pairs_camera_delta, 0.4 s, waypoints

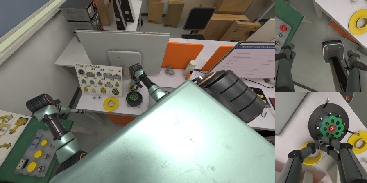R -20 -17 868, -4 58 82, -78 50 -39, 1, tips 0 -11 146, 12 10 148, -12 4 145. L -430 169 643, 0 49 87, 88 -41 23, 126, tips 0 75 145, 12 -74 147, -12 -74 147. Base. Camera 886, 0 -49 -87

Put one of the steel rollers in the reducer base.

R: position x=-2 y=+3 z=+5 rotation rx=+0.0 ry=+0.0 rz=+0.1 grip=-1 thumb thumb_x=+0 thumb_y=+4 thumb_z=-2 index index_x=+0 index_y=-9 index_z=-4 middle middle_x=+0 middle_y=+0 middle_z=+0 | L: position x=+0 y=+0 z=+0 | base forward=+0 left=+0 turn_left=+0.0
